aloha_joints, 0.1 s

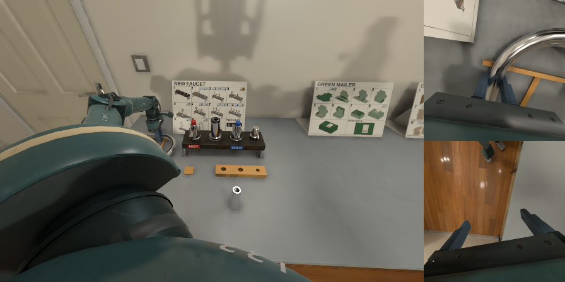R joints 138 55 -112 95 -62 106 -117, 418 -308 394, 0 1 -100, 42 91 1, 110. L joints 61 78 -90 38 -70 68 -89, 312 737 19, 0 0 -100, -71 -71 0, 25. Torso joints 456. Base. Head 47 40. Camera 87 62 533, 52 56 -64, 73 -68 0
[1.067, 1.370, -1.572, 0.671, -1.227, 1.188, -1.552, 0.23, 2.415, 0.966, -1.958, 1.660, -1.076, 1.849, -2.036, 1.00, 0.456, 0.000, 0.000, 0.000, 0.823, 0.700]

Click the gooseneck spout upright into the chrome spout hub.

[1.064, 1.413, -1.567, 0.737, -1.221, 1.154, -1.535, 0.00, 2.416, 0.967, -1.958, 1.661, -1.076, 1.849, -2.035, 1.00, 0.456, 0.000, 0.000, 0.000, 0.821, 0.699]
